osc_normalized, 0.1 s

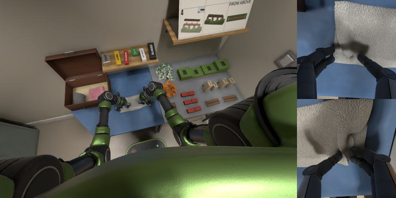R 463 -83 24, 0 0 -100, 0 -100 0, 17, tips 0 -17 144, 12 18 146, -12 15 146. L 463 98 24, 0 0 -100, 0 -100 0, 48, tips 0 33 145, 12 -33 146, -12 -33 147. Base. Camera 91 -14 939, 40 -10 -91, -24 -97 0

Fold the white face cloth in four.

[-0.002, -0.004, 0.016, 0.013, -0.002, 0.000, 0.70, 0.000, 0.000, 0.000, 0.000, 0.000, 0.000, 0.000, 0.000, 0.000, -0.001, 0.001, 0.010, 0.000, 0.000, 0.000, 0.22, 0.000, 0.000, 0.000, 0.000, 0.000, 0.000, 0.000, 0.000, 0.000, 0.000, 0.000, 0.000]
